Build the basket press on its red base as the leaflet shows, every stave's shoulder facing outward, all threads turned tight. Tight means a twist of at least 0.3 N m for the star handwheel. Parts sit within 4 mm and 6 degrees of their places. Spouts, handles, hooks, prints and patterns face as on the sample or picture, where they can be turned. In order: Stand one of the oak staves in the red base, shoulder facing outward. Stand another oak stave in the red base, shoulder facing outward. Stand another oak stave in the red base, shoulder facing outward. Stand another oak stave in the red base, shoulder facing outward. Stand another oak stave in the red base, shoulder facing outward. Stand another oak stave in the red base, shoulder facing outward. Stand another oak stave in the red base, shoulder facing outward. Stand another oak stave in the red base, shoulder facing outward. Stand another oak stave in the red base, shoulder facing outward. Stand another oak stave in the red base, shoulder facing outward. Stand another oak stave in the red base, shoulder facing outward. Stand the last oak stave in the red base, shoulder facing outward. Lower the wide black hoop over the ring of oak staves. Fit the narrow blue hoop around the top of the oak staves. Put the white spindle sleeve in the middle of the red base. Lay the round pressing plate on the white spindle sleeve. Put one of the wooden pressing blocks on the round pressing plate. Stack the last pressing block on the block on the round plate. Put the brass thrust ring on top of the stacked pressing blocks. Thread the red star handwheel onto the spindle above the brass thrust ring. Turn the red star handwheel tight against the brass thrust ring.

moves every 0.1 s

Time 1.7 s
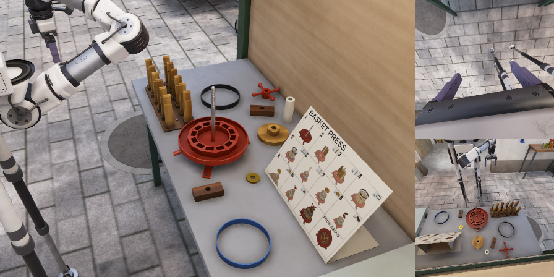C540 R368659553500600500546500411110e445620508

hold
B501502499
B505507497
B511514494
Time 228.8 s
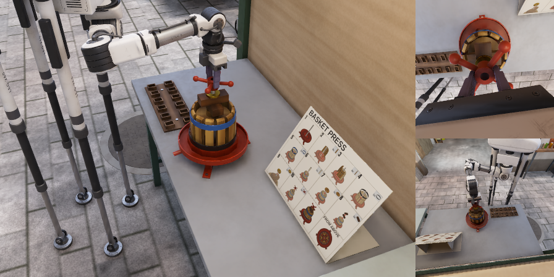C540 R503686545500600500545500411038e420638510

R499502500
R500500501
hold
hold
R500501500501511500500
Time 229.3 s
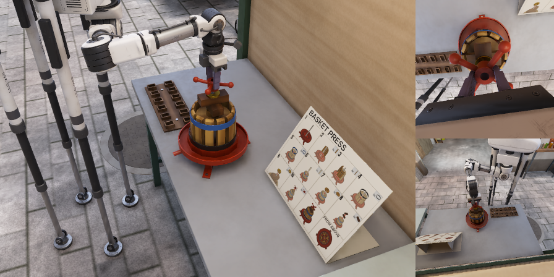C540 R503687545500600499545499411038e420638510

R500501500501524500500
R500501500501538500500e498490502
R500501500501548500500
R500501500501553500500e497485504
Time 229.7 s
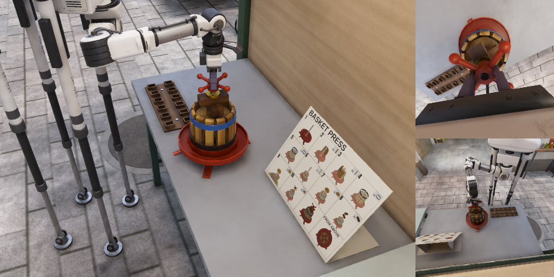C540 R503687545500600499494499400038e420634510

R500501500501554500500
R500501500501554500500e498485505
R500501500501554500500e499497501
R500501500501554500500
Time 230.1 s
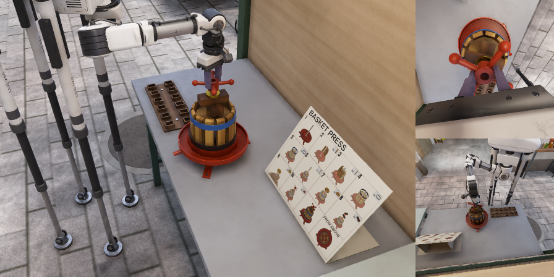C540 R503687545500600500423500436038e419628512

R500501500500554500500e500500500
R500501500500554500500e500506498
R500501500500552500500
R500501499500543500500
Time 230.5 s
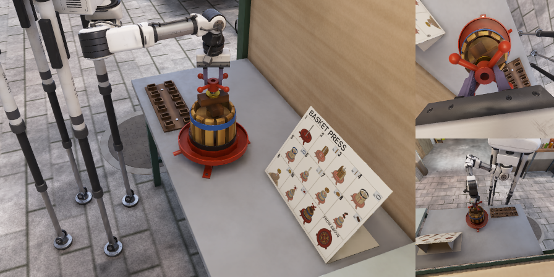C540 R503687545500600500401500510038e419629512

R500501499500531500500
R500501500500516500500
R500501500500505500500
hold
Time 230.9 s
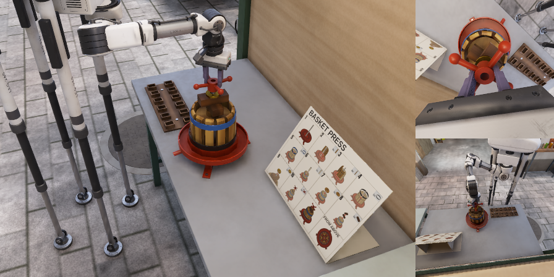C540 R503687545500600500408500539038e419627513

hold
R500501500500500500512
R500500500
R500494500
R501488500e501502499
R501481499e503506498
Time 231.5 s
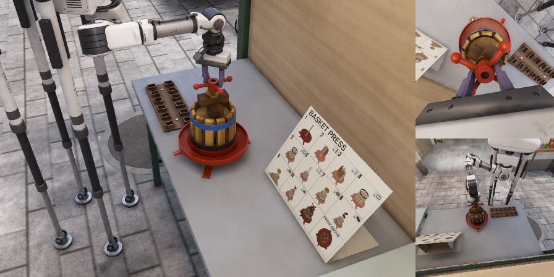C540 R504686545500600500408500539045e419627512

R502483498500499501460
R509491496500499501460
R516497494500500500460
R518500493
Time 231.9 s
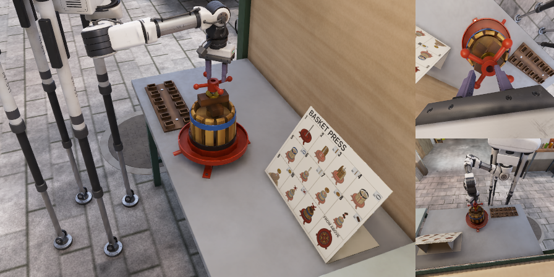C540 R507680544500600500408500539036e422628513

R518502493500500500464
R513508495
R507513497
R502514498
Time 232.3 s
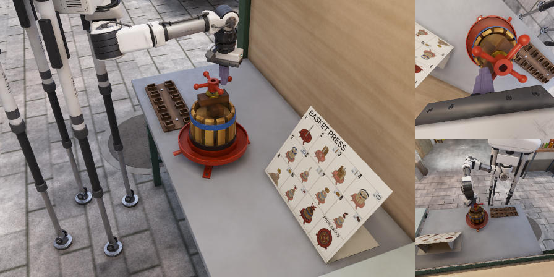C540 R513683541499600500408499539000e427631513

R500511500
R500506501
R500502500
hold
hold
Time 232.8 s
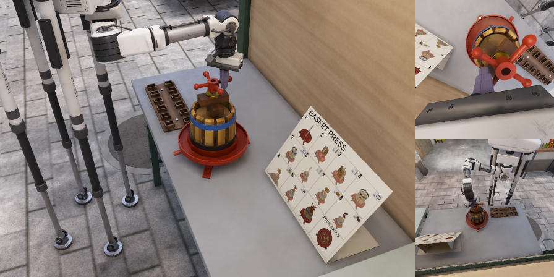C540 R513686541500600500408500539000e427632512

R497500495
R494500489
R486500485e482497497
R478501485
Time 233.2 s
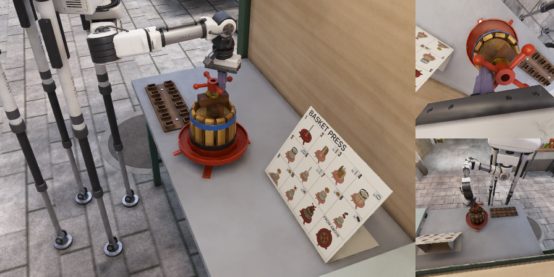C540 R511686538500600500408500538000e423632512

R469501491
R465500502
R468500516
R475500528e484495500
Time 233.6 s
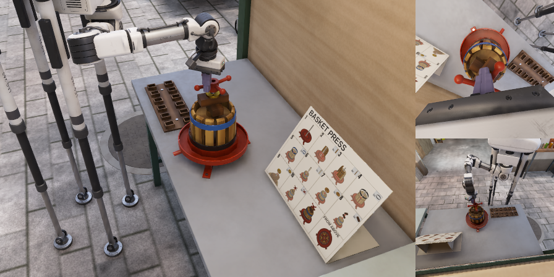C540 R498687537500600500408500539000e410632510

R489500535e501492502
R503501537e516492503
R518501532
R529501523
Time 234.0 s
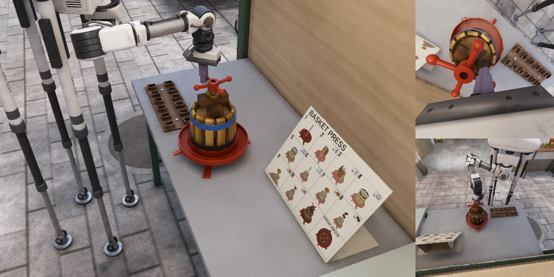C540 R495687551500600500408500539000e416629511

R536501509
R537501495
R532501481
R522501470e507503501
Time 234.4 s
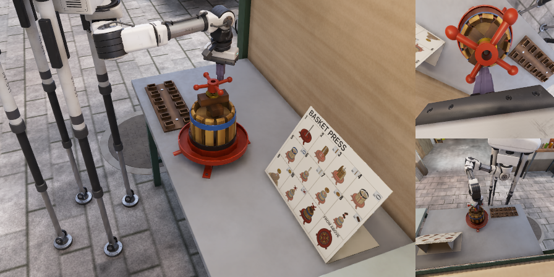C540 R511687552499600500408499539000e429631514

R507500463e492502497
R493500463e481503494
R479500470e471504492
R469500480e465501493
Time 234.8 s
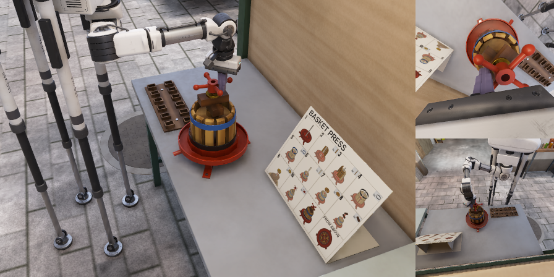C540 R511687538500600500408499539000e423632511

R464500494e463498495
R464500509e467497497
R470500523e477496499
R481501532e492494501
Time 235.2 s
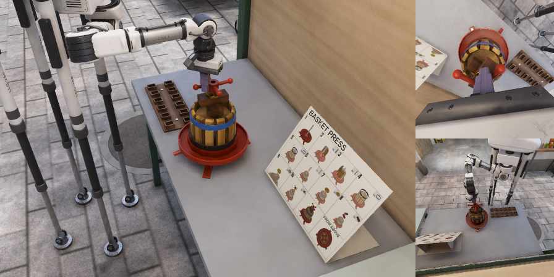C540 R496687538500600500408500539000e409631510

R496501536
R511500536
R524501529
R533501517
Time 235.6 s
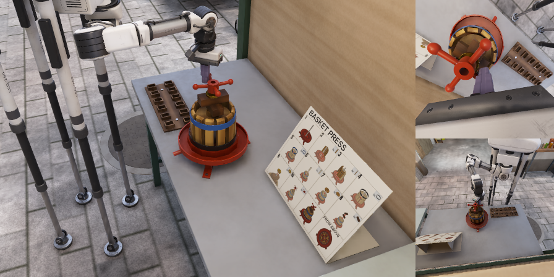C540 R497688553500600500408500539000e418629512

R537501501e533500507
R536501488
R527501475
R515501466
